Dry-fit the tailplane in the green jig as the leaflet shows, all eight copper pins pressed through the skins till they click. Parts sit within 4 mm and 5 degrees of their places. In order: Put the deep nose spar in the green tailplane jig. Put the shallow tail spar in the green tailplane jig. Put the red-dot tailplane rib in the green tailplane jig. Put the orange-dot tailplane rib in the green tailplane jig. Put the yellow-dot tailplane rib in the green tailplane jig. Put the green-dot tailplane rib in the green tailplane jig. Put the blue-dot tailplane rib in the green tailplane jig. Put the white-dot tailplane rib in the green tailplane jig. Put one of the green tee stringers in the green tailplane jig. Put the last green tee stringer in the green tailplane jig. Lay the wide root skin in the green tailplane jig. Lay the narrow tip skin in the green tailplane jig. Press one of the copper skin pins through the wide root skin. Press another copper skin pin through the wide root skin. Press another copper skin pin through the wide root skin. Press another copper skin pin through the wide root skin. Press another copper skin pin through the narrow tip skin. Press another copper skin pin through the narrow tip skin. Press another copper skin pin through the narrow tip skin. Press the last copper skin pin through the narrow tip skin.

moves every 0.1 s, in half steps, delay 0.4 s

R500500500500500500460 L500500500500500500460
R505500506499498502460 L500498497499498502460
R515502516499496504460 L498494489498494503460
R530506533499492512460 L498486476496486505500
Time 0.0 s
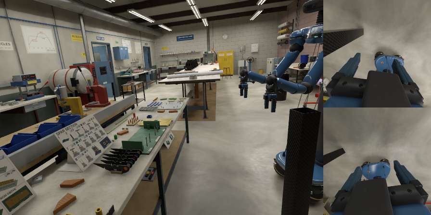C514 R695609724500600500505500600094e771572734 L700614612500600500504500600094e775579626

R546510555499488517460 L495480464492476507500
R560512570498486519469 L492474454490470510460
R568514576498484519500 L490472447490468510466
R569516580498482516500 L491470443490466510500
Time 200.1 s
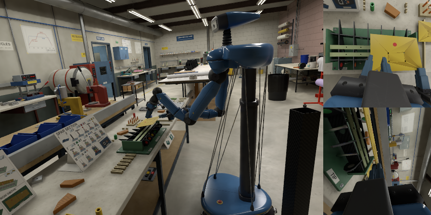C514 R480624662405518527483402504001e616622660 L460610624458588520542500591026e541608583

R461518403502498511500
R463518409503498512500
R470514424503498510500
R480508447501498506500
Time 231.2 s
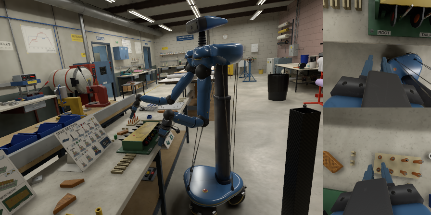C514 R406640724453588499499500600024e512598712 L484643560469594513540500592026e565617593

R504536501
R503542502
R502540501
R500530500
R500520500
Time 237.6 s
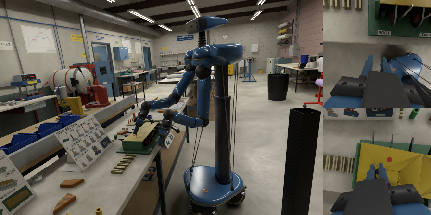C514 R435631593453588499499500600012e518582651 L484643560469594513540500592026e565617593

R502546501
R503548502
hold
hold
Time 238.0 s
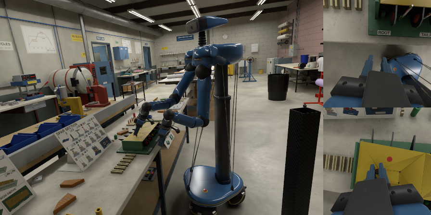C514 R435634593453588497499502600012e518583652 L484643560469594513540500592026e565617593

R503540502
R503542502
hold
hold
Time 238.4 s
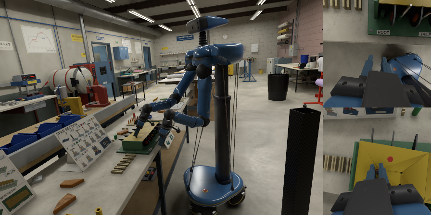C514 R435636593451587497499503600012e518583652 L485643560468594513540501592026e565617593

hold
R497508500501500496512
R500510503502500494500
R500510503
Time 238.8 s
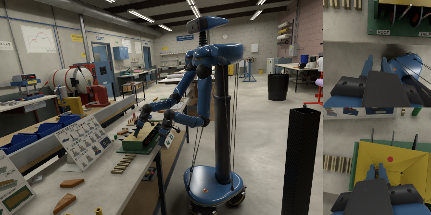C514 R435636593451587497499503600012e518583652 L485643561468594513540501592026e565617593

R505508504
R502492501
R502480501
R499462504
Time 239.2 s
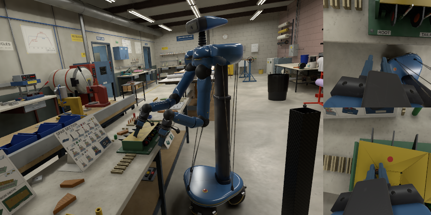C514 R435636593452588497499503600012e518583652 L484643560469594513540500592026e565617593

R496450515
R493452540
R489464564
R482482589
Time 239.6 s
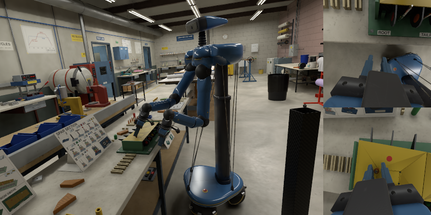C514 R436634593453588497499502600024e518584652 L484643560469594513540500592026e565617593

R480500605
R479512610502500501500
R480514608
R480514608
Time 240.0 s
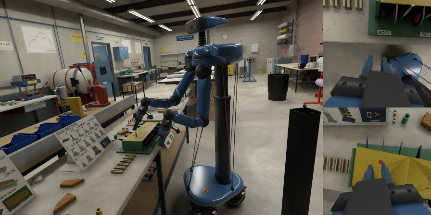C514 R434625603453588497499503600024e519588657 L484643560469594514540500592026e565617593

R480514608
R480514608
R479514610
R479514610503500500500
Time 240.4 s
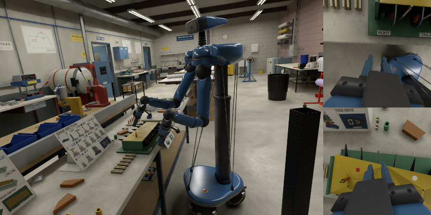C514 R429627627453588497499502600024e520597670 L484643560469594514540500592026e565617593

R480514608
R482514607
R479512607
R480514608
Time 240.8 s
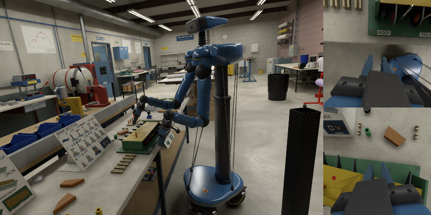C514 R425630651453588498499502600024e522602682 L484643560469594514540500592026e565617593

R480514608
R480514608
R480512608
R479512607
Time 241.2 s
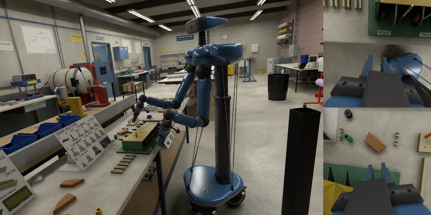C514 R420633675453588498498501600024e523605692 L484643560469594514540500592026e565617593

R480512608
R480512608
R482514607
R482512599503500500500
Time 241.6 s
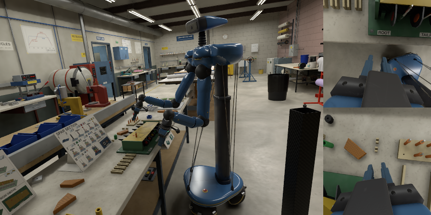C514 R416636699453588498498501600024e521605701 L484643560469594514540500592026e565617593

R484510591
R488506566
R493504540
R498502516
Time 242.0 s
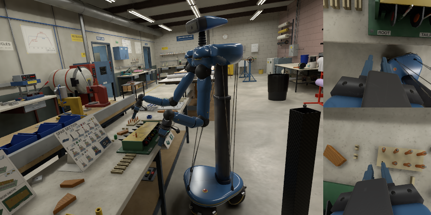C514 R412640723453588498498501600024e518602710 L484643560469594514540500592026e565617593

R500500503
hold
R500498500
hold
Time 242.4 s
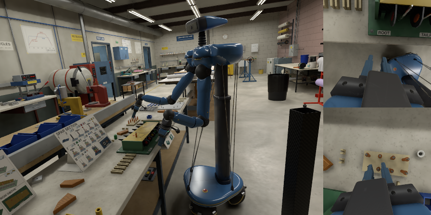C514 R409641735453588499498500600024e514599717 L484643560469594513540500592026e565617593

hold
R500514500
R498530499
R500542497
R500546497
R501536498
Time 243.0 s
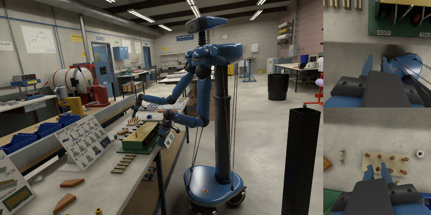C514 R409641735453588499498500600024e514599717 L484643560469594513540500592026e565617593

R500522500
hold
hold
hold
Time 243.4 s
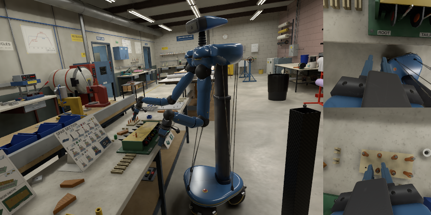C514 R409649735453588499498500600024e514599717 L484643560469594513540500592026e565617593

hold
hold
R500500500500500500475
hold
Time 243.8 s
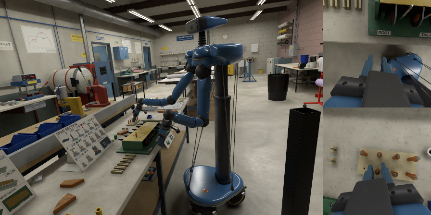C514 R409652735453588499498500600024e514599717 L484643560469594513540500592026e565617593

hold
hold
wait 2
R502496501
R502492501
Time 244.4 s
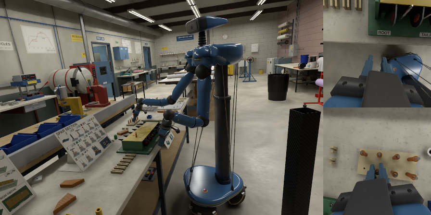C514 R409652735453588499498500600013e514599717 L484643560469594513540500592026e565617593

R500480500
R501462498
R503446492
R506436482
R510442460
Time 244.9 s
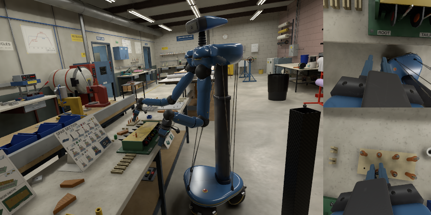C514 R409652735453588499498500600012e514599717 L484643560469594513540500592026e565617593

R515458434
R520474415
R523482404
R526486399
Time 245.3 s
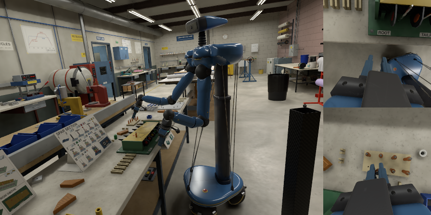C514 R410641733453588499499500600012e515600716 L484643560469594513540500592026e565617593

R525488398
R525488398
R526488399
R525488398
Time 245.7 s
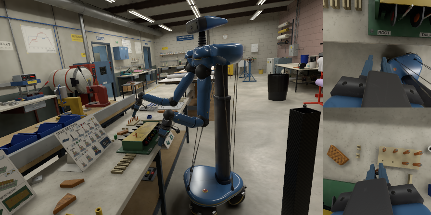C514 R414634716453588500499500600012e518603709 L484643560469594513540500592026e565617593

R526488397
R525488398
R525488398
R525488398
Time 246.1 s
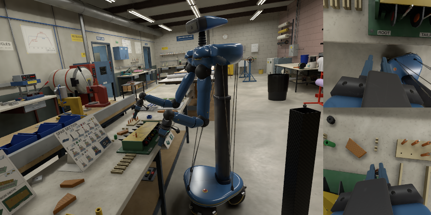C514 R419631694453588500499500600012e522605700 L484643560469594513540500592026e565617593

R525490398
R525492398
R525490398
R526492397
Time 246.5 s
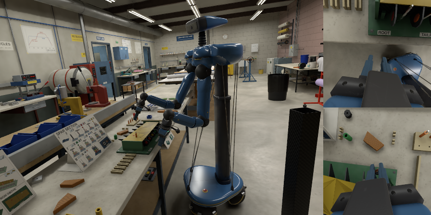C514 R425629671453588500499500600012e524606691 L484643560469594513540500592026e565617593

R526492397
R526492397
R526492399
R526492399
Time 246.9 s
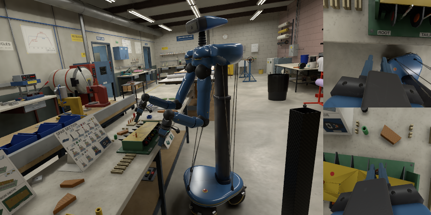C514 R430627648453588500499500600012e524604682 L484643560469594513540500592026e565617593

R525492398
R525492398
R525492398
R523496407
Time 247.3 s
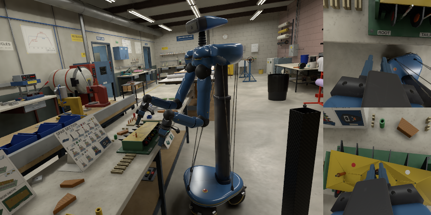C514 R436625626453588500499500600012e524599671 L484643560469594513540500592026e565617593

R520506425
R514520448
R508530473
R502530491
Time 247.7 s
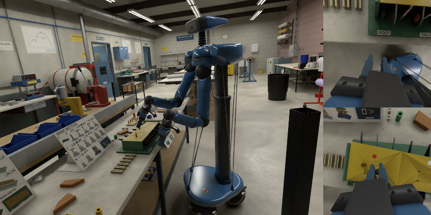C514 R441624603453588500499500600012e523592659 L484643560469594513540500592026e565617593

R501522498
R502512501
hold
R500500500
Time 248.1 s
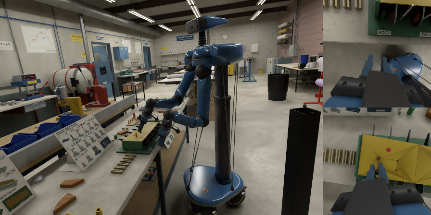C514 R444628591453588500499500600012e523587652 L484643560469594514540500592026e565617593

hold
hold
hold
hold
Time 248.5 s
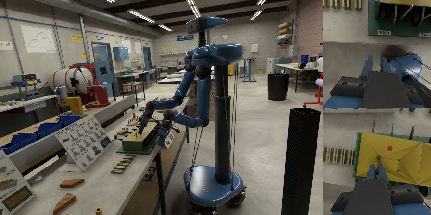C514 R445631591453588499498500600012e523587652 L484643560469594513540500592026e565617593

hold
R500502500
R497508500502502501500
R496516499
R498524499
R500534500
R502544501
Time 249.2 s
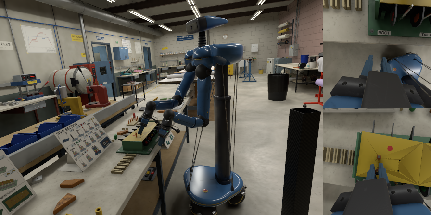C514 R444632591453588500499500600012e523587652 L484643560469594513540500592026e565617593

R503544502
R505540504
hold
R505542504
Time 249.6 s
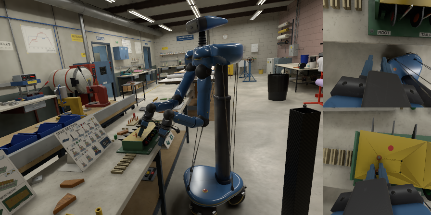C514 R444636591452588500499499600012e523586651 L484643560469594513540500592026e565617593

hold
R505538504
hold
hold
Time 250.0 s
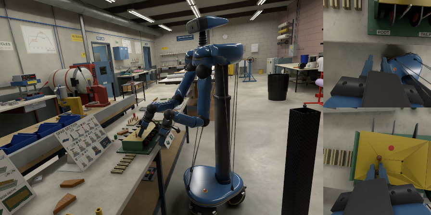C514 R444636590451587499500500600013e523586651 L485643561468594513540501592026e565617593

R500506500504498495512
R500508503
hold
R504506505
R503492502
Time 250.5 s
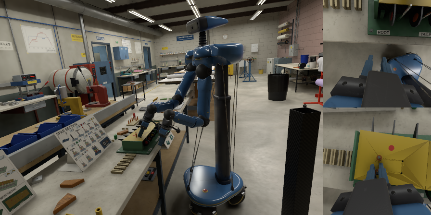C514 R444637590451587499500500600012e523587651 L485643561468594513540501592026e565617593

R502482501
R499462504
R496446515
R491442538
